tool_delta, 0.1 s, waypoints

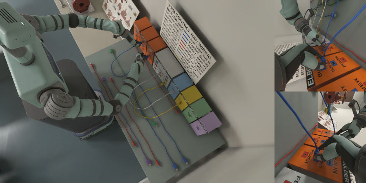R 63 1146 647, 64 66 40, -47 -8 88, 6, tips 12 25 105, 14 50 107, 5 37 56. L 17 1100 728, 63 71 32, -46 0 89, 6, tips 13 -26 104, 13 -52 106, 5 -37 56. Base. Camera 2058, 1 95 32, 100 -1 0

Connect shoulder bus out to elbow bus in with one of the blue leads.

R497500503500500500494t502510498i501490497m500500500 L497500502500500500494t500496499i501505499m500500500 B500500500
